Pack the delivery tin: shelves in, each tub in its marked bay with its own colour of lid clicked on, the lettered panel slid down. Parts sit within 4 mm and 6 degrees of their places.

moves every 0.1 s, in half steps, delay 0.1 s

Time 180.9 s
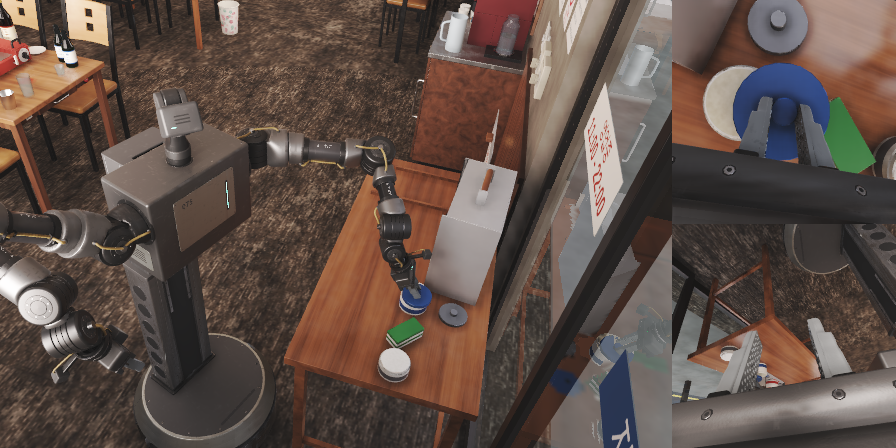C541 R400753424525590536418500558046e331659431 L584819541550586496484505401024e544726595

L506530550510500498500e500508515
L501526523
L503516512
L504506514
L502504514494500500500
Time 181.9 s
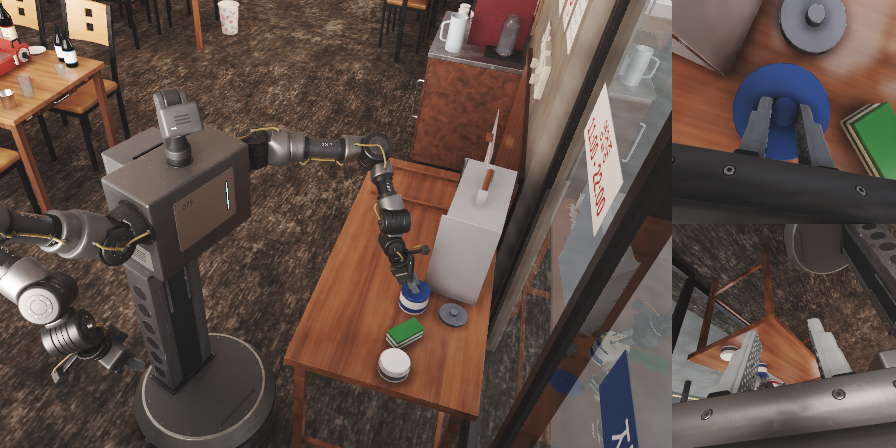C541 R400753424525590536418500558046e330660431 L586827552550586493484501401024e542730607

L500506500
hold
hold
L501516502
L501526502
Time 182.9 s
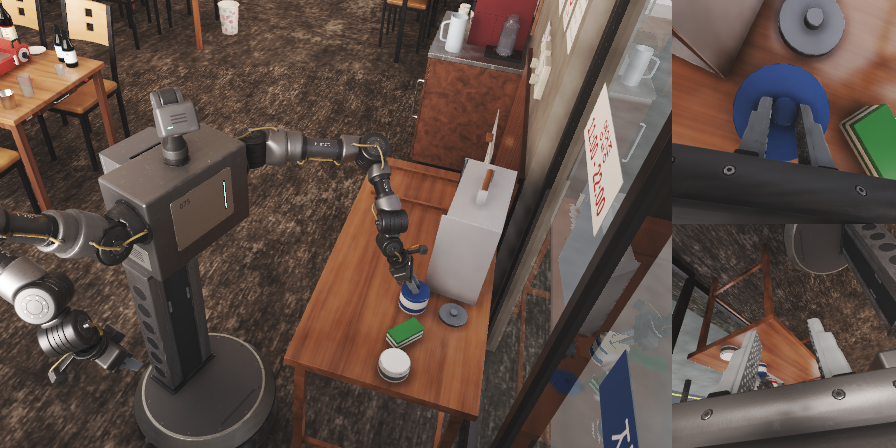C541 R399753424526590536418500558046e331660431 L586828552553584491484500401024e542731608

L499524503
L499506503
L501502502
L500500500502500504522
hold
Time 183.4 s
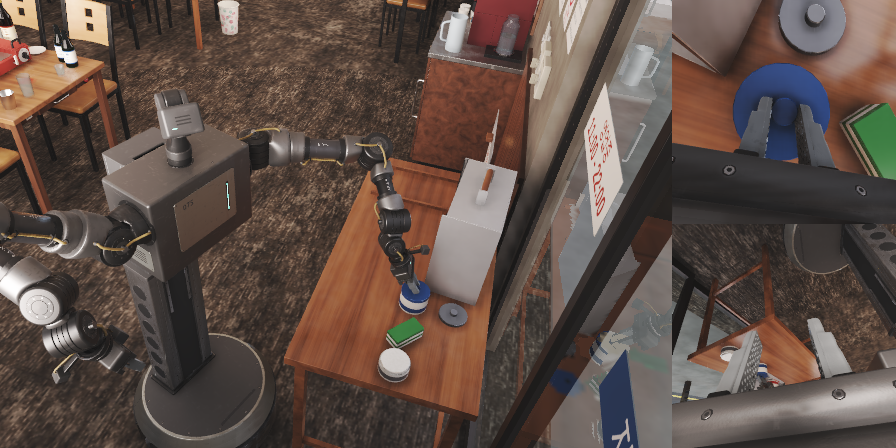C541 R400753424525590536418500558046e330660431 L586828552550586492484500401024e542730608

hold
hold
L500498500
L500482500
L498464496498502501500
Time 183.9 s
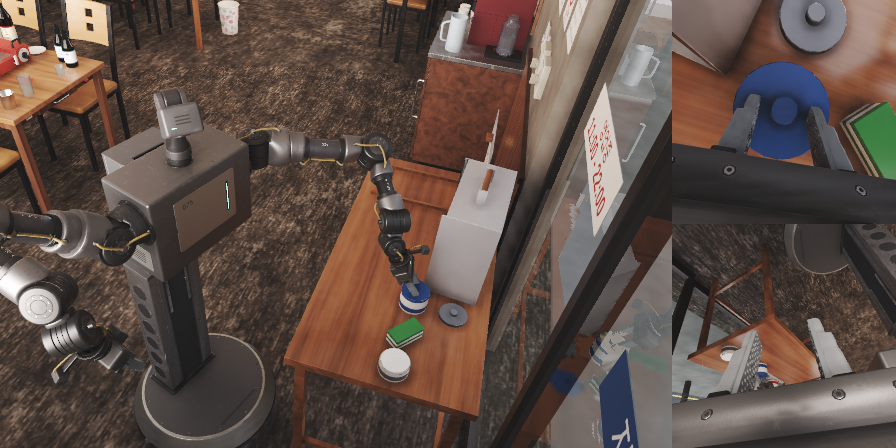C541 R400752424525590536418500558046e330660431 L586827553550587492484500401046e542730608

L489448483492510501500
L476444469488518503497e494466528
L469444457482524503500
L464448450478530505500
L467464453476532499500
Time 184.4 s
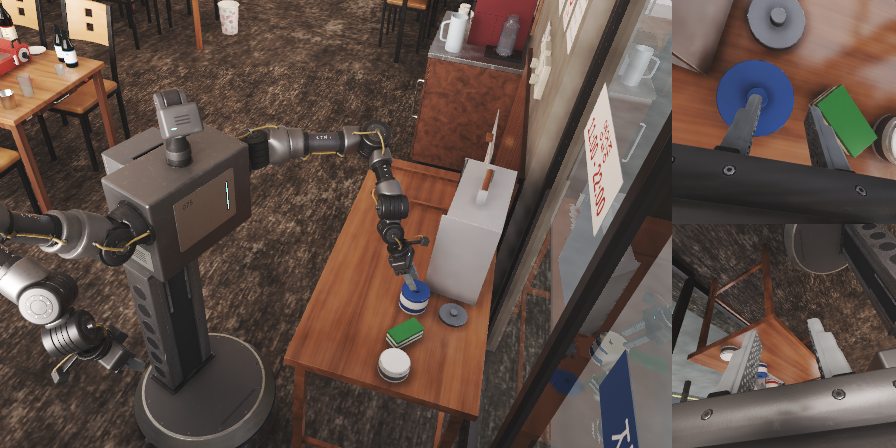C541 R400753424525590536418500558046e330660431 L581814546546586477471490405043e541723614

L472480458474530494500
L481494469474528489500
L492496480475526482500
L500496494477522475500
L507496506479518470500
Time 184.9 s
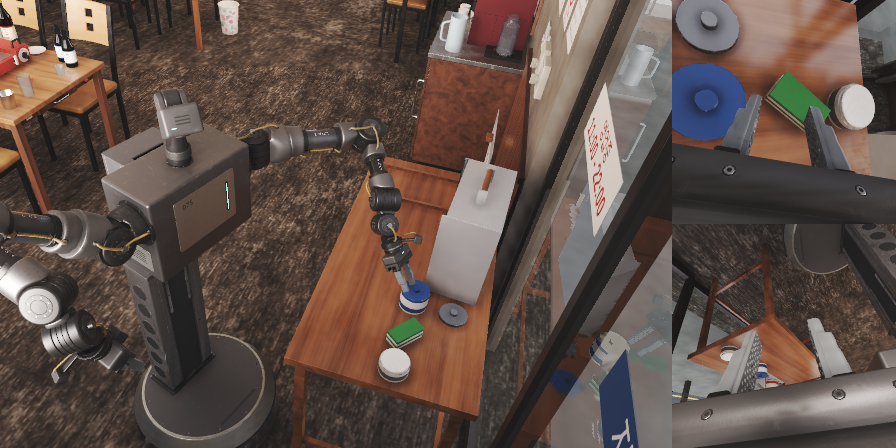C541 R400753424525590536418500558046e330660431 L576810537544574448446475419043e537727627

L515498520484514468500
L522504532487510464500
L528520542492506460500e482536525
L530540550494504459500
L529556555496502460500
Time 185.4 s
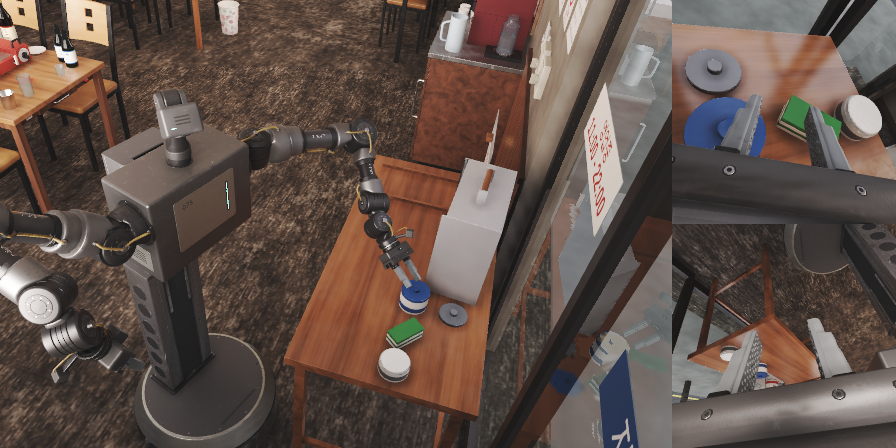C541 R400752424525590536418500558046e330660431 L581811544557551436432486428043e532735638

L528564556499500461500
L517542536500500474500
hold
hold
L497500499
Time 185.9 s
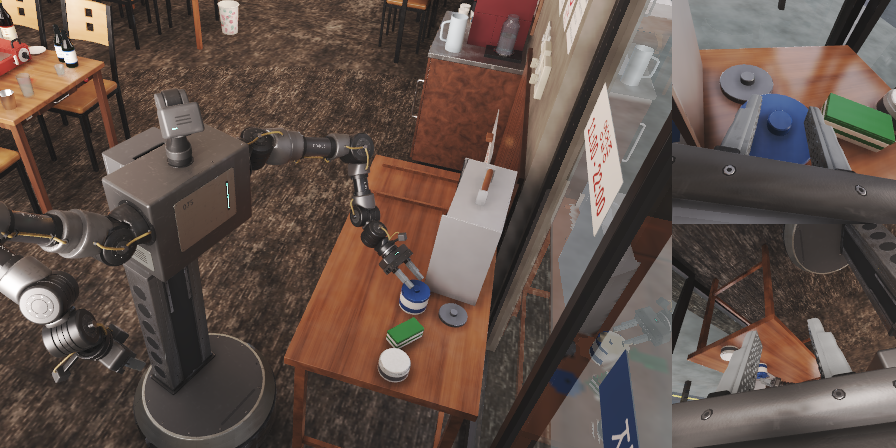C541 R400752424525590536418500558046e330660431 L585821553566537435430500429043e530747637

L500504500
L505516496
L510526492498498501500
L510528492
L506520493
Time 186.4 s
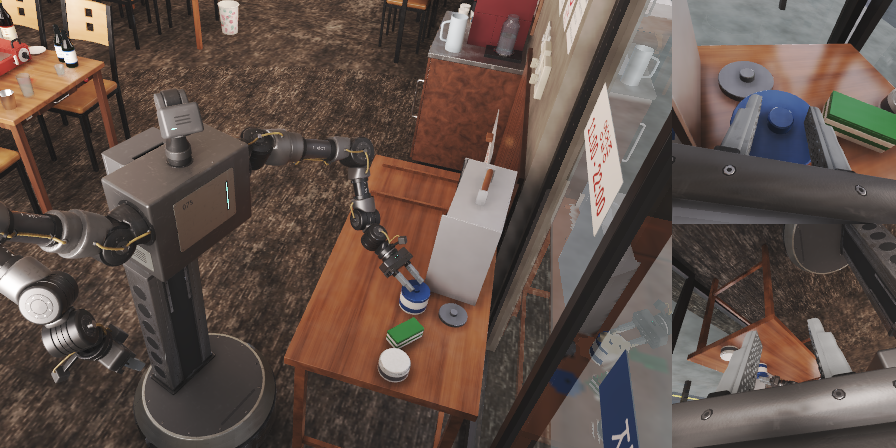C541 R400752424525590536418500558046e330660431 L586824552567537435430500428043e530749635

L503510497
hold
L499502503
L501502502501500502460
L501502502501500502460
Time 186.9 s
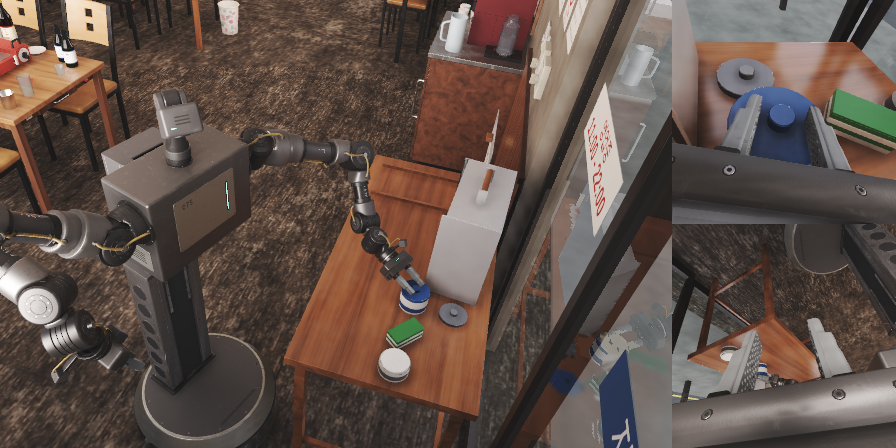C541 R400753424525590536418500558046e330660431 L587826551567537435431500428043e530751633

L500502500500500500460
L500502500500500500465
hold
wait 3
L496484506
L492470516500496500500
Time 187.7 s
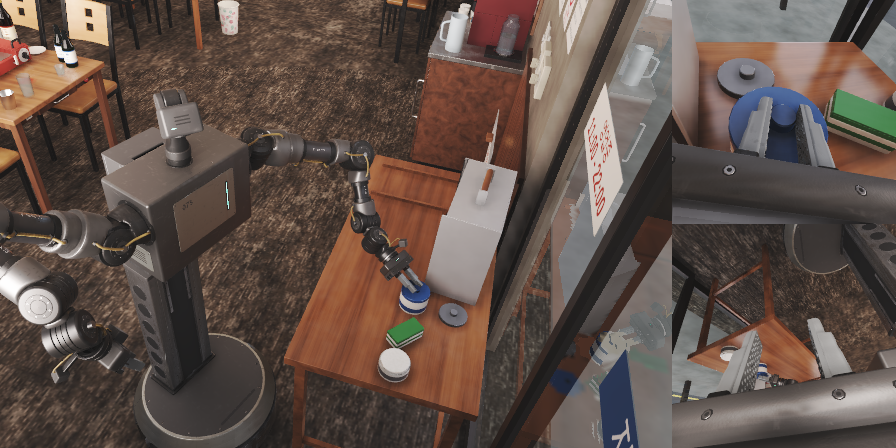C541 R400753424525590536418500558046e330660431 L587826551567537435431500428024e530751633

L478468542500490500500
L461482566499484498500
L451492585499482498500
L455496588499480498500
L469500587500480500500
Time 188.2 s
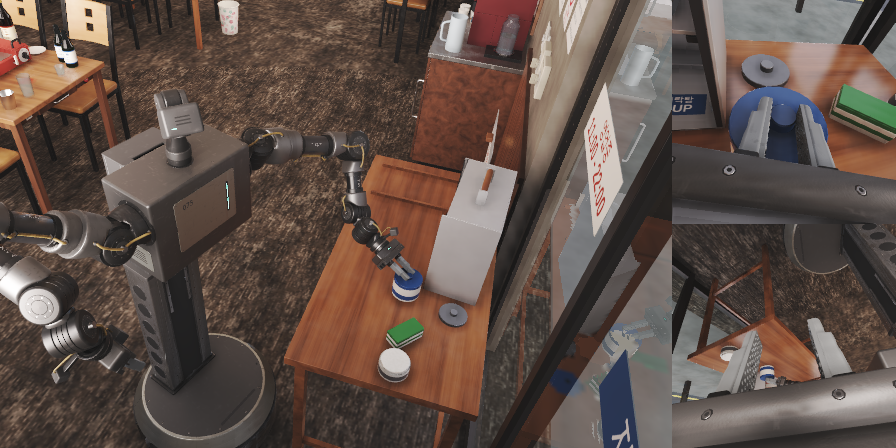C541 R400753424525590536418500558046e330660431 L580822564573538443438500422024e525748643

L485502584500480500500
L513502579497478499500
L538502575499478498500
L560502570500478500500
L567502567500480500500
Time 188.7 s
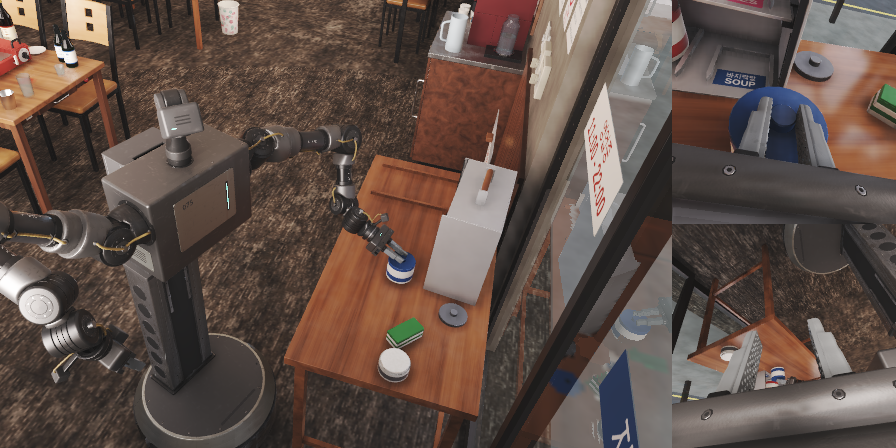C541 R400752424525590536418500558046e330660431 L580823585582537457454500411024e520746652

L546500542499486498500
L518498516
hold
hold
hold
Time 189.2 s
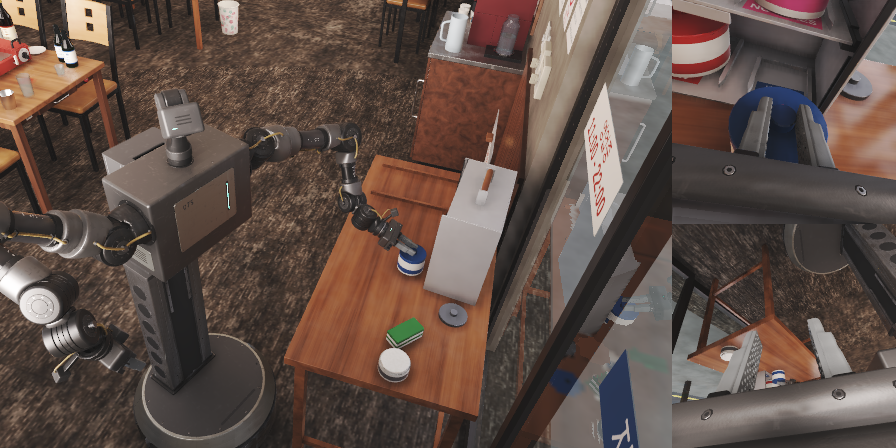C541 R400752424525590536418500558046e330660431 L590824594586537465463500407024e519746652

hold
L497498499
L497496497
hold
hold
hold
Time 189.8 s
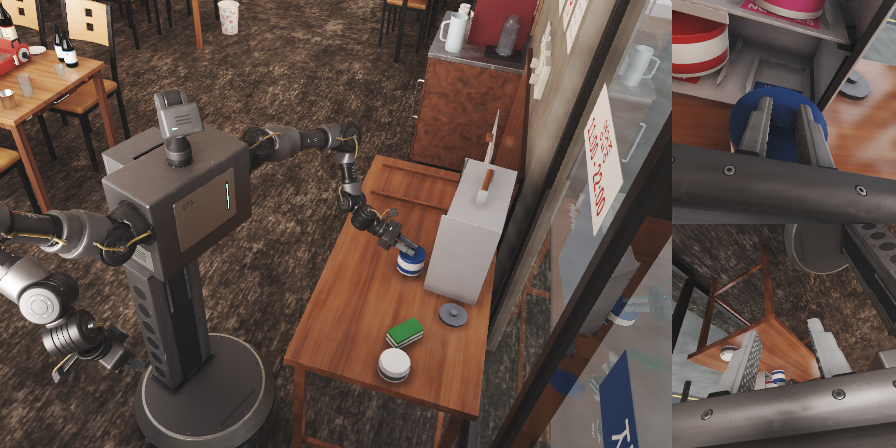C541 R400753424525590536418500558046e330660431 L589823594586537465463500407024e519746652

L530498490500502500500
L562500478
L580500469
L574504469
L574498469e529508455
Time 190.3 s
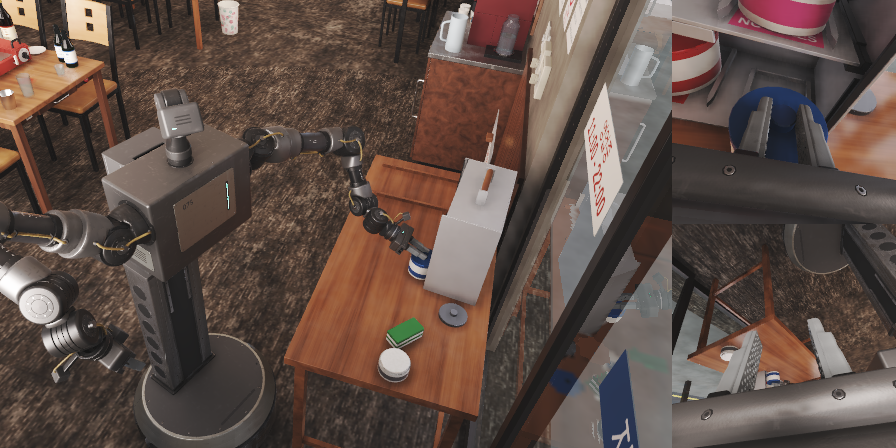C541 R400753424525590536418500558046e330660431 L602824589586537464462500408024e523747648

L573498472
L573496472
L565500473
L550502479
L535504485
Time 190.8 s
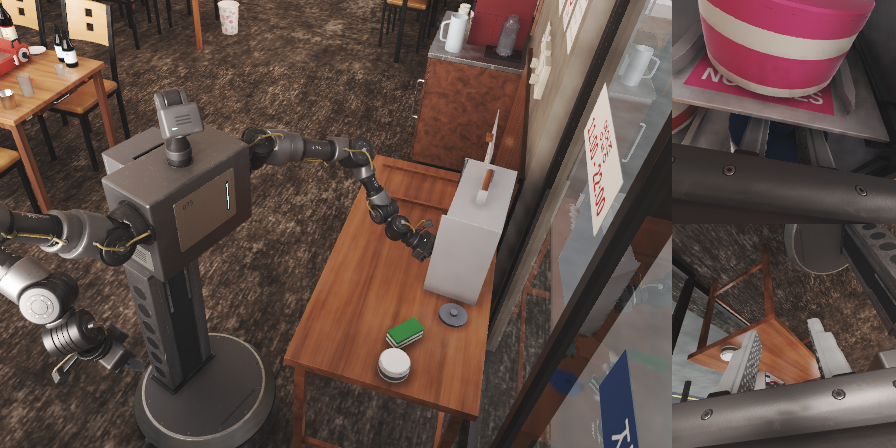C541 R400753424525590536418500558046e330660431 L620825582586537464462500408024e529750636

L517502495
L504500498500500500516
L498500501
hold
hold
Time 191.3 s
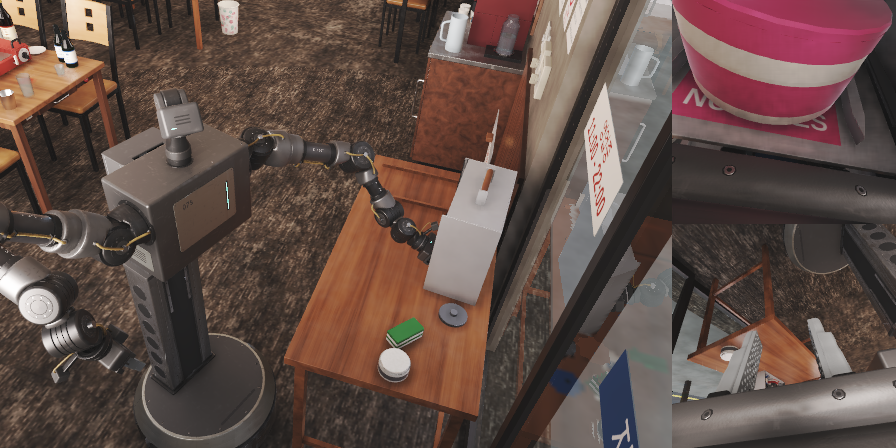C541 R400753424525590536418500558046e330660431 L623825580586537464462500408040e530752632

hold
L498498501
L494496502
L474494511
L450496521
L429498527
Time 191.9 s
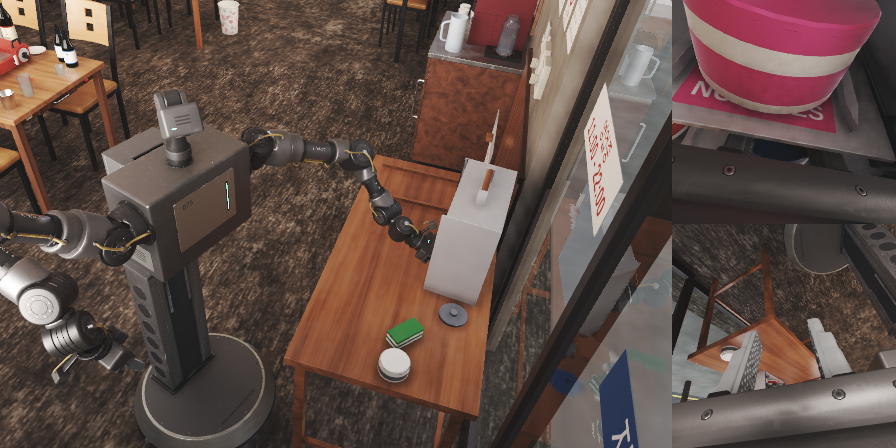C541 R400753424525590536418500558046e330660431 L620824581586537465462500408040e530751634

L418498532
L414498534
L421498533e475482543
L448500522
hold
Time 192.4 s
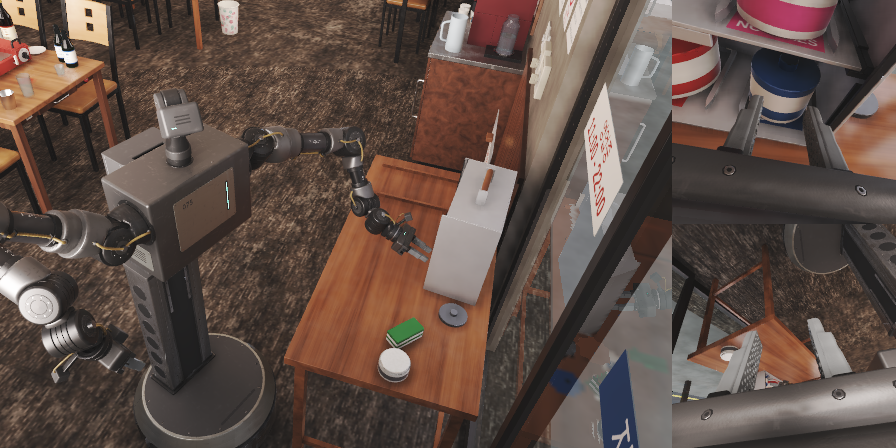C541 R400752424525590536418500558046e330660431 L599824590586538465462500407040e523747647

hold
L502500499
L497500493500498500521
L485500463500488504500
L472502427499476509500
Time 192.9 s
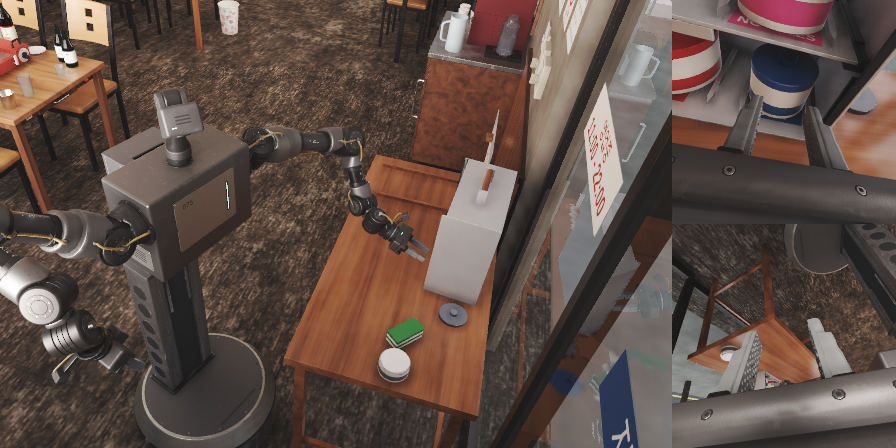C541 R400753424525590536418500558046e331660431 L598824589586538466463500407046e523747648

L466500404498468512500
L464502402500466511500
L465502406500468511500e533530423
L463502405498468512500
L464500409498468512500
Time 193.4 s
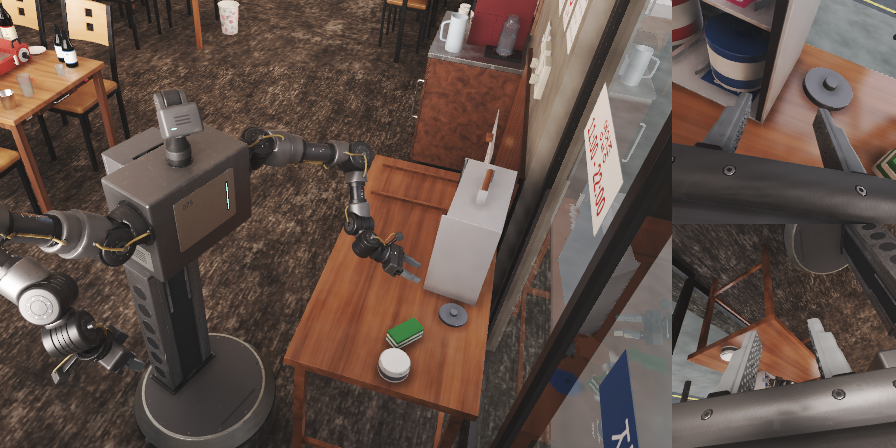C541 R400753424525590536418500558046e331660431 L589825566588546489490497401061e529753633

L461502406500466511500
L461500408500466511500
L461502408498466512500
L462502410498466512500
L461502406498468510500
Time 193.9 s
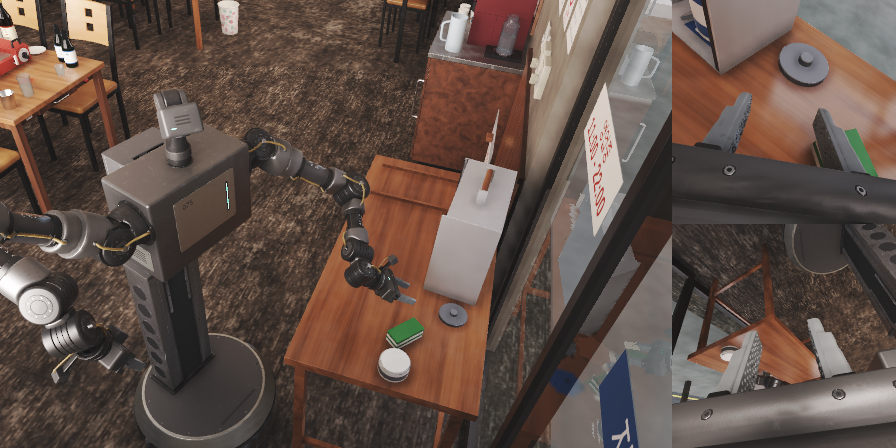C541 R400753424525590536418500558046e330660431 L579825542582555515520496402061e528773612

L458502405500468511500
L460500404500468511500
L460500404500468511500
L465506415499470509500
L481524443498478505500
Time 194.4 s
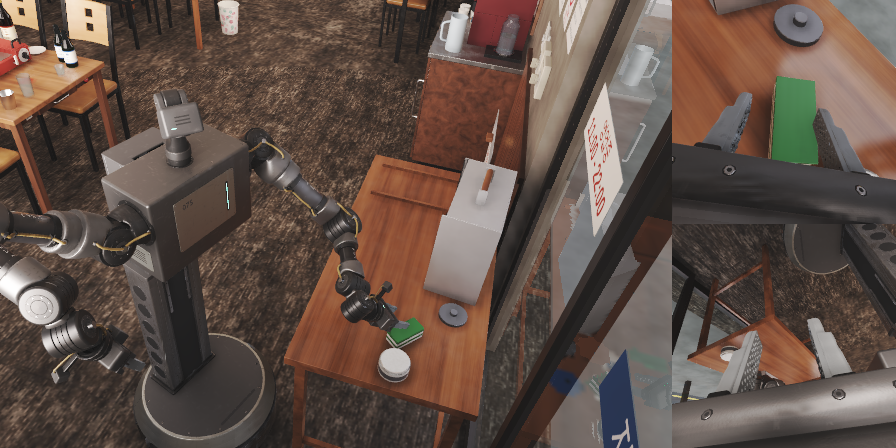C541 R400753424525590536418500558046e331660431 L569826520571562535545499411061e521783578

L496540476499488503500
L506532498
hold
hold
hold
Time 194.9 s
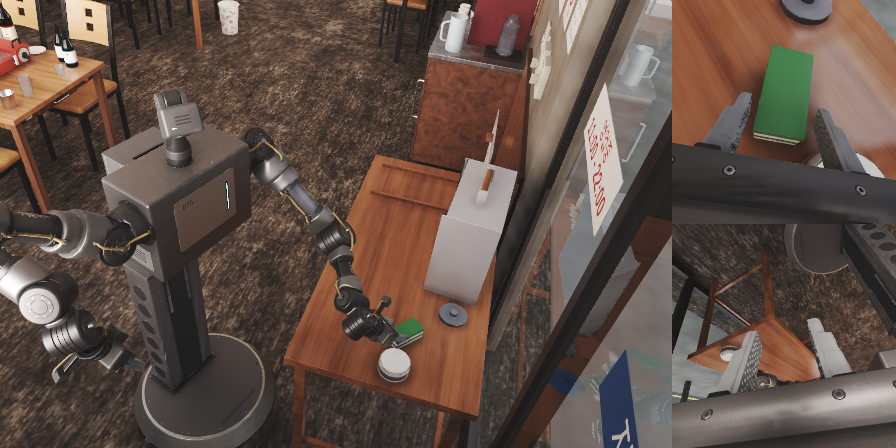C541 R400753424525590536418500558046e330660431 L567832512565564542554500416061e515785564

L508530503
L516558506498500501500
L514562507
L510540504
L504520505
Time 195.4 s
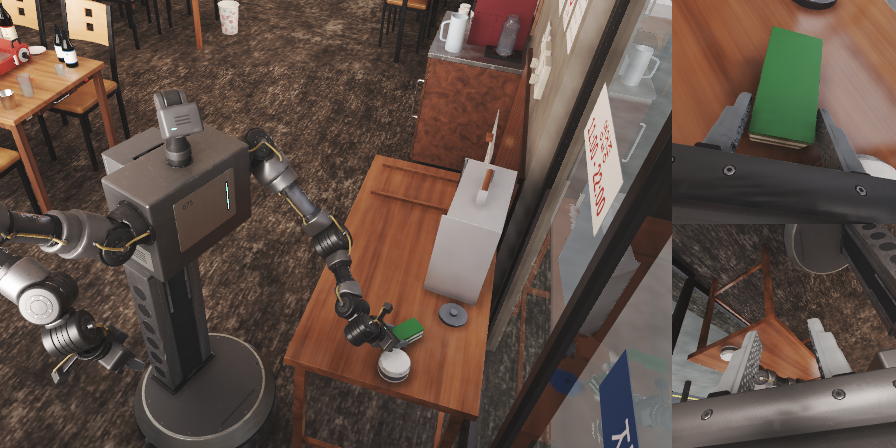C541 R400753424525590536418500558046e330660431 L570842513564564541554500416061e513786563

L501506502
hold
L499502498501502502460
L500502500501500502460
L500500500502500499460
L500500500502500499490
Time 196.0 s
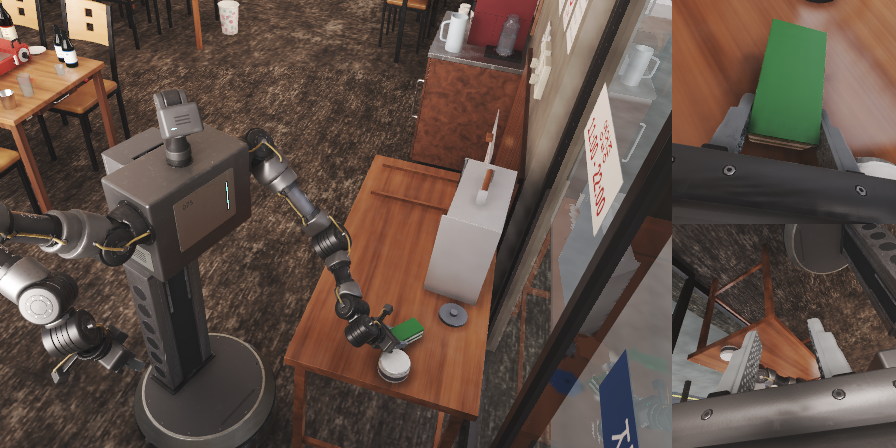C541 R400753424525590536418500558046e330660431 L570843514564565541554500416054e512787563

L500500500500500500490
L500500500500500500490
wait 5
L501500502
hold
hold
L500482511500502500500
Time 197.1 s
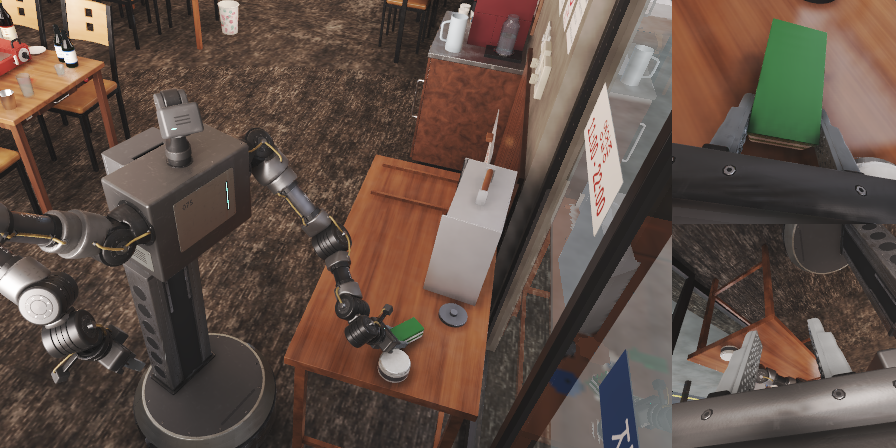C541 R400753424525590536418500558046e330660431 L570843514564565541554500416054e512787563

L502466525500504500500
L502468558500510500500
L499486587502514499500
L500494608502516499500
L498498609500518500500
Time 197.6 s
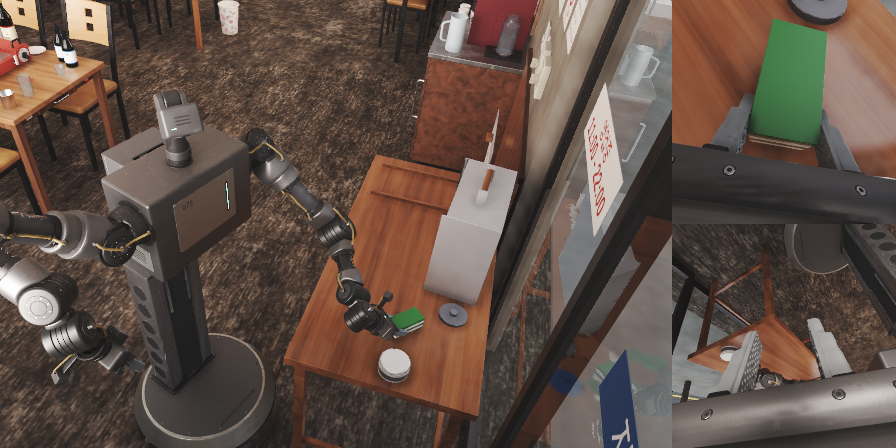C541 R400753424525590536418500558046e330660431 L570838524567565537548500412054e517788579

L498498609500518500500e510484632
L498498609500518500500
L499498607502518499500
L500500608501518497500
L499498607499518498500
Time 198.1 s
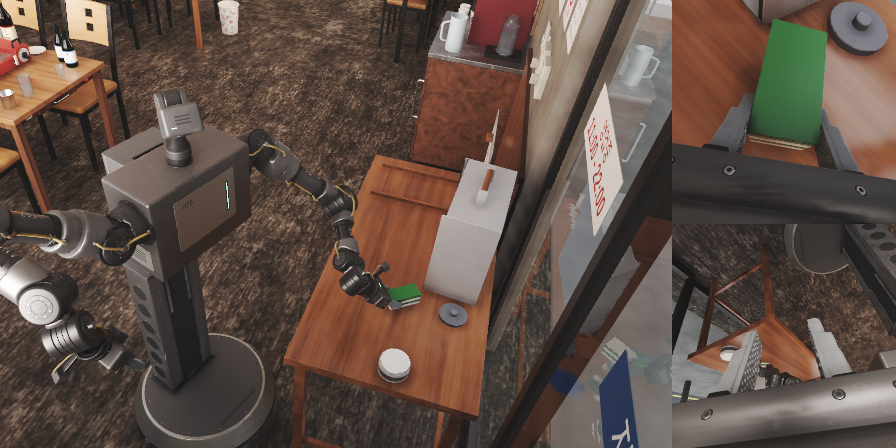C541 R400753424525590536418500558046e330660431 L570838552572565525533500406054e519784613

L497498607500518500500
L497498607500518500500
L498498605500518500500
L500494604500518500500e469438597
L502490603502518499500e474426589
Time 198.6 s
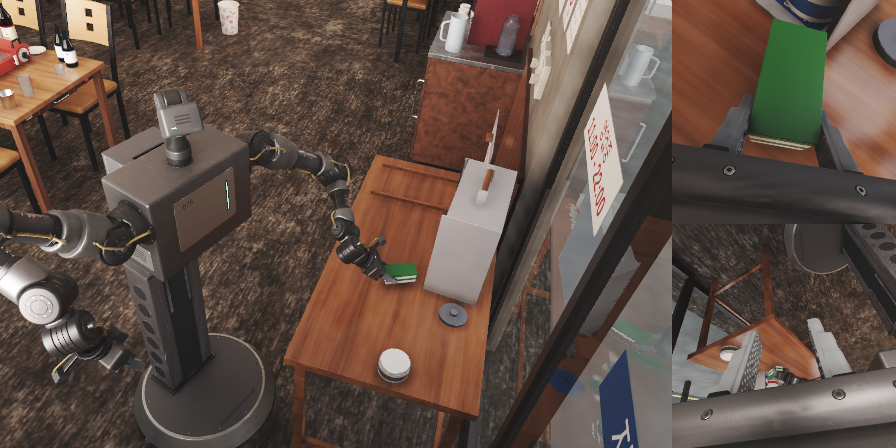C541 R400753424525590536418500558046e330660431 L570838580575565512517499401054e513772642

L507478595502518499500
L513468583500518500500
L519456577500518500500
L522446569500518500500
L529430559499520498500
